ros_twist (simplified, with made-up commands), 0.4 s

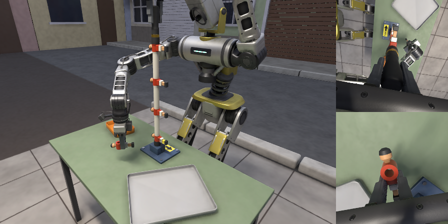R 511 -94 711, 0 0 -100, -65 -76 0, 20. L 358 -36 1223, 0 0 -100, 100 -6 0, 30. Base. Camera 913 600 1224, -64 -65 -41, -71 70 1

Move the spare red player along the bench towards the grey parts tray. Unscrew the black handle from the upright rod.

right_twist: {linear: {x: -0.005, y: 0.024, z: 0.002}, angular: {x: 0.00, y: 0.00, z: -0.35}}
right_gripper: {position: 0.013}
left_twist: {linear: {x: 0.000, y: 0.000, z: 0.000}, angular: {x: 0.00, y: 0.00, z: 0.00}}
left_gripper: {position: 0.020}
cmd_vel: {linear: {x: 0.000, y: 0.000}, angular: {z: 0.000}}
